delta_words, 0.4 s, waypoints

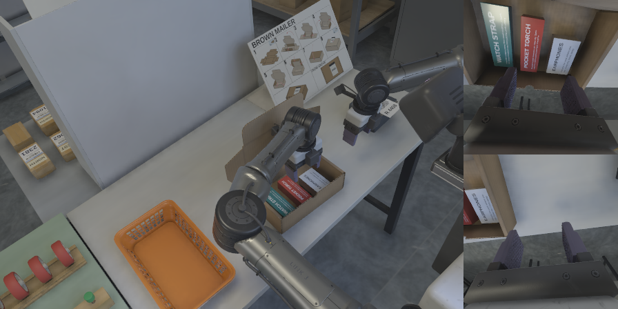R 270 815 821, -9 99 5, 75 3 66, 62. L 102 836 722, 3 100 1, 83 -3 56, 70. Base. Camera 1743, -9 72 69, 99 12 0

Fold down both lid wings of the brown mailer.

R left 24 up 11 away 5 tipaway 7 ccw 11 tipleft 10 L left 79 up 15 near 54 tipaway 1 cw 5 tipright 3 open 14
